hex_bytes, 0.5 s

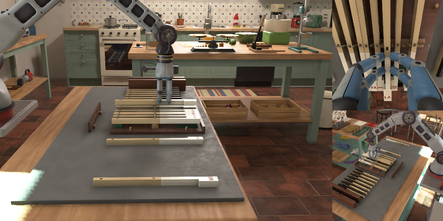R -5 370 1282, -1 100 0, -5 0 100, 7, tips 18 -11 146, 18 11 146, -18 11 146, -18 -12 146. Base. Camera 1286, 0 31 95, 100 -1 0

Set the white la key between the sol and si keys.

7FB7FD8C2800800800FFF800800800800800800800800800800800800800800800
